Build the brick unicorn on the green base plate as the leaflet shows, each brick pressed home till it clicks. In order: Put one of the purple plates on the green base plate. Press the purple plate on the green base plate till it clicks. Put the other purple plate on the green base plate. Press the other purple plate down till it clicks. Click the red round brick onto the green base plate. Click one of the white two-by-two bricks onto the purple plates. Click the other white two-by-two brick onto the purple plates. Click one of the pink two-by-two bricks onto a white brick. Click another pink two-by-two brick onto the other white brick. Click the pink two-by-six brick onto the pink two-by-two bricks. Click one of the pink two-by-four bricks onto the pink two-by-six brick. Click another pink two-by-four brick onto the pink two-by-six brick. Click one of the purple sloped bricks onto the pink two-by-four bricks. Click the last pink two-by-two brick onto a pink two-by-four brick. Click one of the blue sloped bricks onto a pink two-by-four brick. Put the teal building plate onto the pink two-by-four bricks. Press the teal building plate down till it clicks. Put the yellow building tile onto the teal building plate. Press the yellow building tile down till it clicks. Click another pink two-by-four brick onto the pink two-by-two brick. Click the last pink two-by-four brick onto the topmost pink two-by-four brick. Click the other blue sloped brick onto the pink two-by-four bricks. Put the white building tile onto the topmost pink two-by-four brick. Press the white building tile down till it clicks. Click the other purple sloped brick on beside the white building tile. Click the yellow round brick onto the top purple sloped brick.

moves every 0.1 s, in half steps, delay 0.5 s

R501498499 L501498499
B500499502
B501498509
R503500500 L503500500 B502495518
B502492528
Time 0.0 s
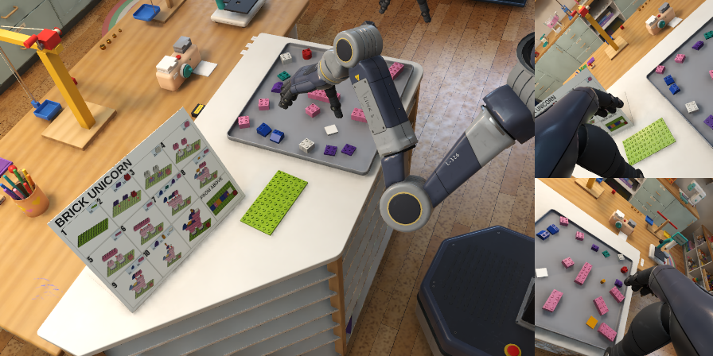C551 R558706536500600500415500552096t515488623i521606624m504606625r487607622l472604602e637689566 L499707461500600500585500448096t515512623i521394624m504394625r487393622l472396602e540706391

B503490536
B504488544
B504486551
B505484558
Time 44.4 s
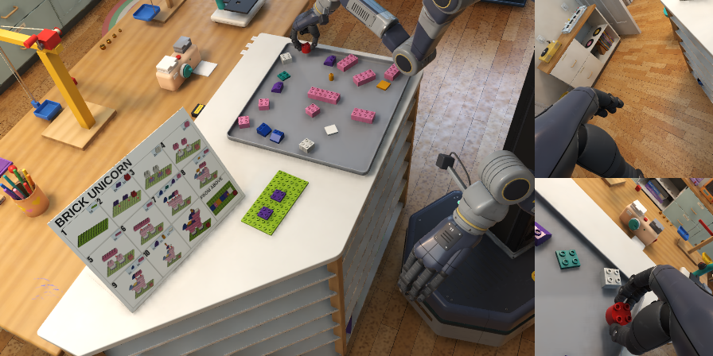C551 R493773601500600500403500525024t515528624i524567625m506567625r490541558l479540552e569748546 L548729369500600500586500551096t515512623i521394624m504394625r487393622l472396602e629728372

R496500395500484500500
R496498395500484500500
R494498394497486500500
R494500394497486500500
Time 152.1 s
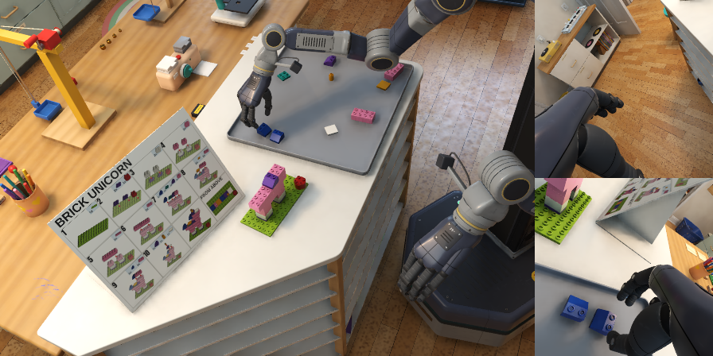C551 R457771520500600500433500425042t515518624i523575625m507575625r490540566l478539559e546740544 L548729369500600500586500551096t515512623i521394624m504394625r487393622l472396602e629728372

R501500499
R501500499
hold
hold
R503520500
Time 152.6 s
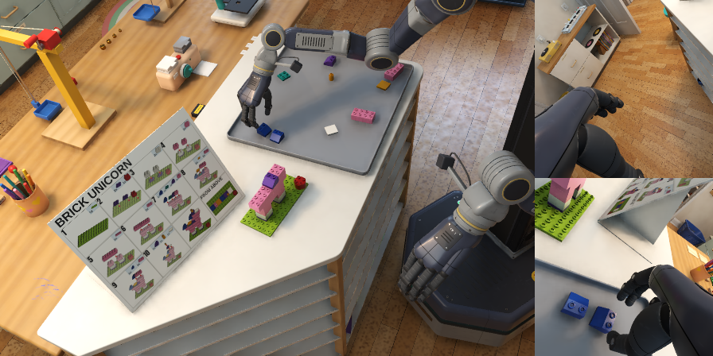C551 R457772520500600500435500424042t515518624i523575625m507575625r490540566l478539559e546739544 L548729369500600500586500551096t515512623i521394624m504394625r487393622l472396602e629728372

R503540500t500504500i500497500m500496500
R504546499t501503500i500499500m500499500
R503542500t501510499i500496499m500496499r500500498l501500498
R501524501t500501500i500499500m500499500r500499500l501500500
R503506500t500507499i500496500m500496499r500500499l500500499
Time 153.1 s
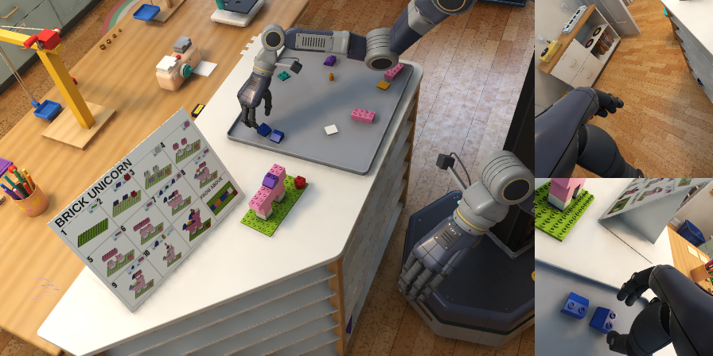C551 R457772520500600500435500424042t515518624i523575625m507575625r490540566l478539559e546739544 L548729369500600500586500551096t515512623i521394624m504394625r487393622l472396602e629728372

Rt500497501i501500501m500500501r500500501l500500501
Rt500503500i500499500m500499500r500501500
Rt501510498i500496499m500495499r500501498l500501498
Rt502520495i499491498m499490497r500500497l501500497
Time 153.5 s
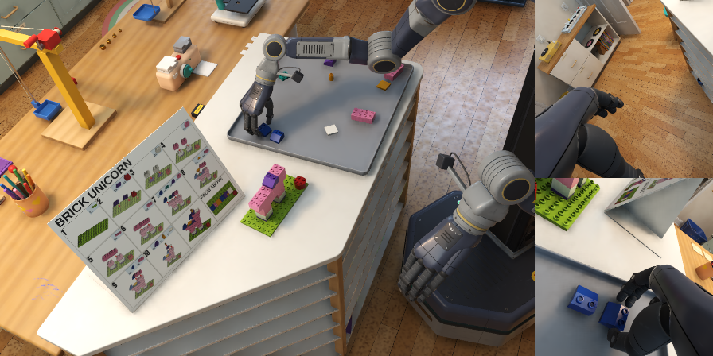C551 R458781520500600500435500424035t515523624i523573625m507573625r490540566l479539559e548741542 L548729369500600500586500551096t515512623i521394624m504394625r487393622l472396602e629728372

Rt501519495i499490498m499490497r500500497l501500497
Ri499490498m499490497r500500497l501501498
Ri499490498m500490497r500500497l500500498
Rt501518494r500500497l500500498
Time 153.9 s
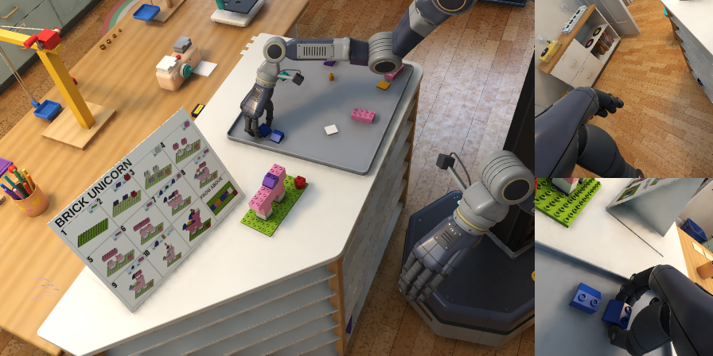C551 R458782520500600500435500424031t515525624i524571625m507571625r490540566l479539559e548741542 L548729369500600500586500551096t515512623i521394624m504394625r487393622l472396602e629728372

Rr500500497l500500498
hold
Rr500501498l500501498
hold
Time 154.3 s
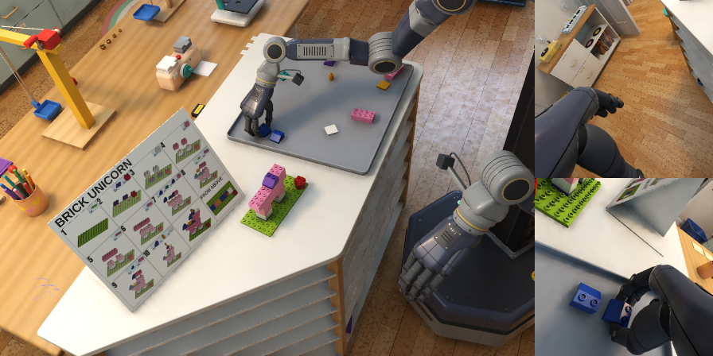C551 R458782520500600500435500424026t515528624i523569625m506569625r490541562l479540556e548741542 L548729369500600500586500551096t515512623i521394624m504394625r487393622l472396602e629728372

R500498500
R500496500r499501499l500501499
hold
hold
Rr500501499
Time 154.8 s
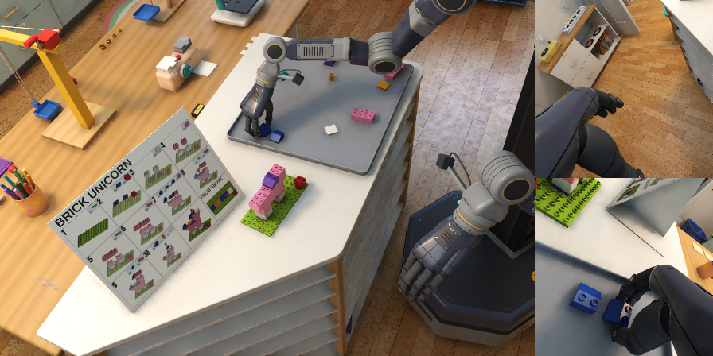C551 R458782520500600500435500424026t515528624i524569625m506569625r490541558l479540553e548741542 L548729369500600500586500551096t515512623i521394624m504394625r487393622l472396602e629728372

hold
R501488501
R501468501
R501444499500510500500
R503428494500524500500
R503422477500534500500e500500500
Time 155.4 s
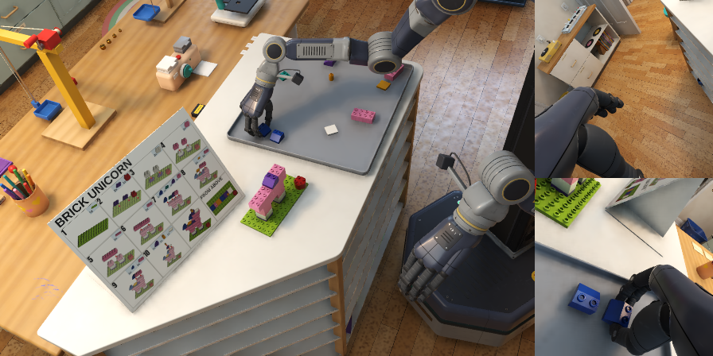C551 R457782520500600500435500424026t515528624i524569625m506569625r490542556l478542551e548741542 L548729369500600500586500551096t515512623i521394624m504394625r487393622l472396602e629728372

R501424450500540500500
R502434426500542500500
R502446412500544500500
R502460407500544500500
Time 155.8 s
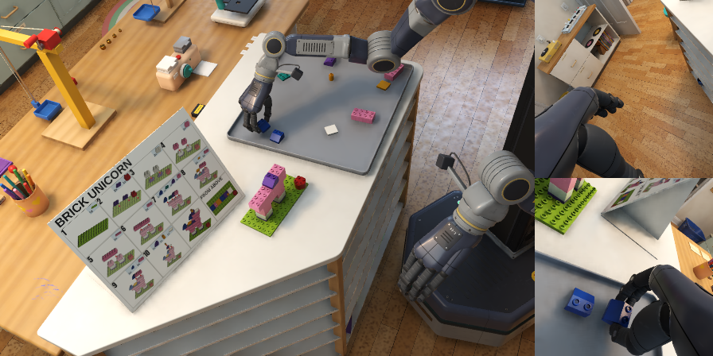C551 R457776520500600500433500426026t515528624i524569625m506569625r490543556l478542551e548741543 L548729369500600500586500551096t515512623i521394624m504394625r487393622l472396602e629728372

R501470401500544500500
R501480398500544500500
R501486398500544500500
R501494398500544500500
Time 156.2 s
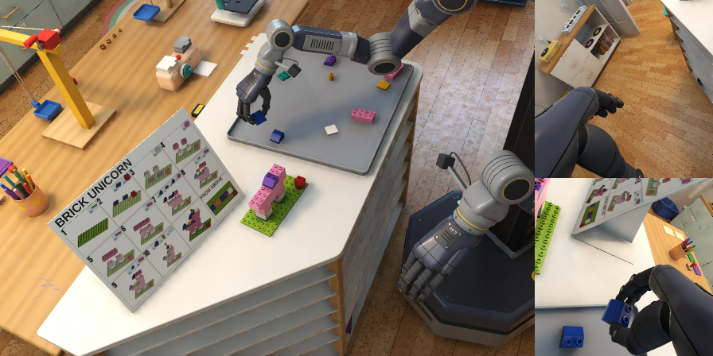C551 R457761513500600500417500445026t515528624i524569625m506569625r490543556l478542551e547741540 L548729369500600500586500551096t515512623i521394624m504394625r487393622l472396602e629728372

R501498398499544501500
R501498398499544501500e459464427
R501498398500544500500e459454419
R500498400500544500500
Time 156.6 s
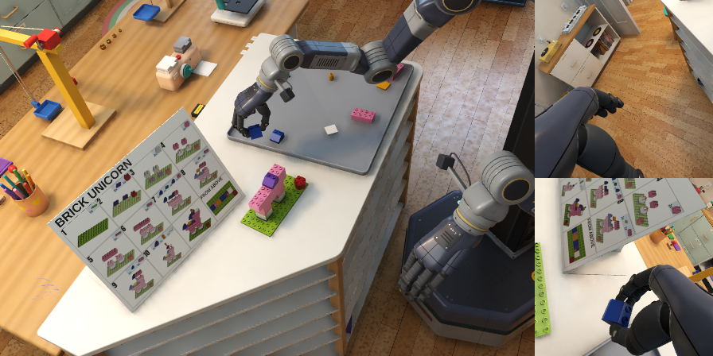C551 R457753489500600501402500479026t515528624i524569625m506569625r490543556l478542551e541740530 L548729369500600500586500551096t515512623i521394624m504394625r487393622l472396602e629728372

R501500401500542500500
R502502409500540500500
R503508422499534501500
R502518449499526501500
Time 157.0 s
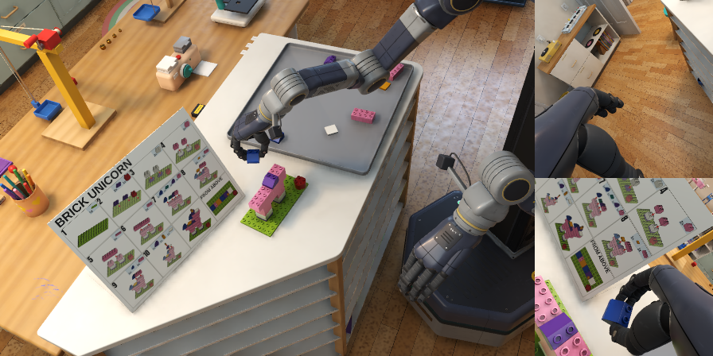C551 R457753466500600500401500512026t515528624i524569625m506569625r490543556l478542551e533734516 L548729369500600500586500551096t515512623i521394624m504394625r487393622l472396602e629728372

R503528480500514500500
R501526499
hold
R501502504499500501500
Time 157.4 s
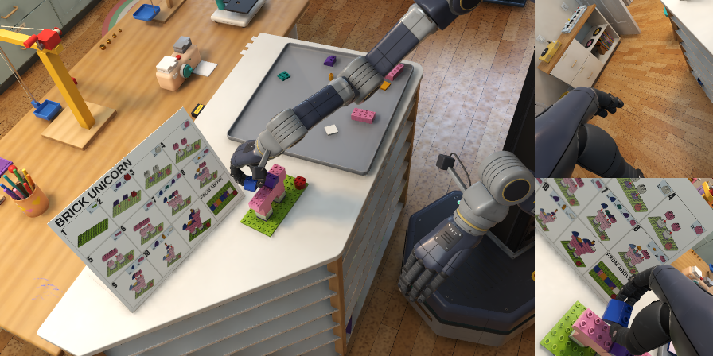C551 R457753445501600501409500542026t515528624i524569625m506569625r490543556l478542551e527722494 L548729368500600500586500552096t515512623i521394624m504394625r487393622l472396602e629728372

hold
hold
R500500503
R500502503500498500500
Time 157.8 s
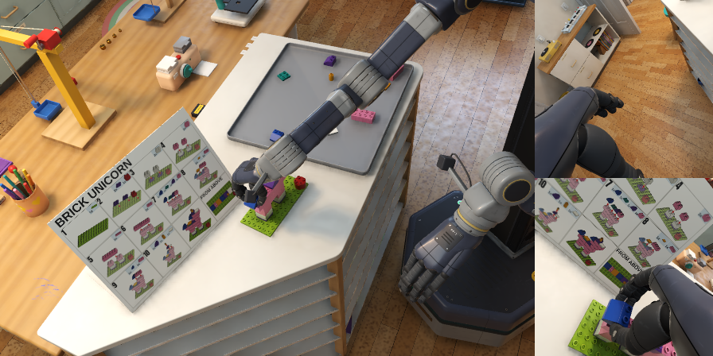C551 R457758437501600501415500553026t515528624i524569625m506569625r490543556l478542551e528716485 L548729368500600500586500551096t515512623i521394624m504394625r487393622l472396602e629728372

R501504501
R503506503
R503506503
R500506503
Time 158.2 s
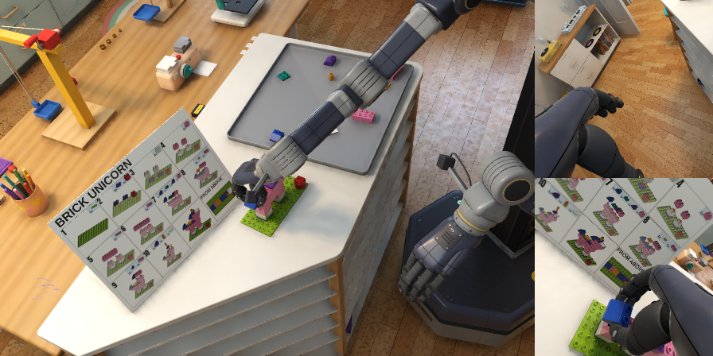C551 R457759437500600500415500553026t515528624i524569625m506569625r490543556l478542551e528717486 L548729368500600500586500551096t515512623i521394624m504394625r487393622l472396602e629728372

hold
hold
hold
R501502504
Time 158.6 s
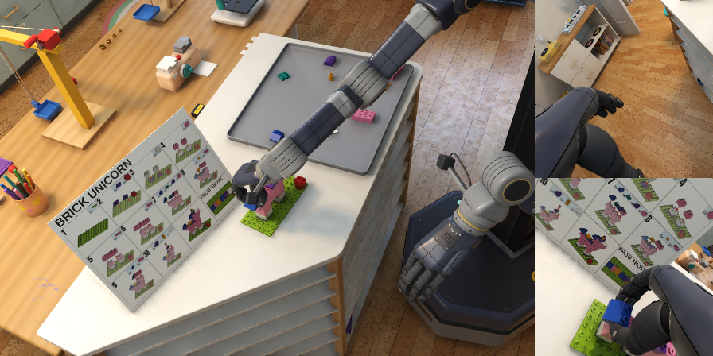C551 R457760437500600501415500553026t515528624i524569625m506569625r490543556l478542551e529717486 L548729368500600500586500551096t515512623i521394624m504394625r487393622l472396602e629728372

hold
hold
R503502506
R502502507
hold
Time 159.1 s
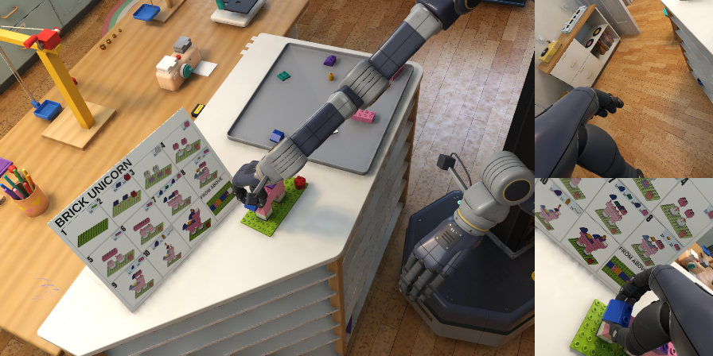C551 R457760437500600501415500553026t515528624i524569625m506569625r490543556l478542551e529717486 L548729368500600500586500551096t515512623i521394624m504394625r487393622l472396602e629728372

hold
hold
R503502503t503526491i498487496m499487495
R503506503t503527490i498486496m499486495
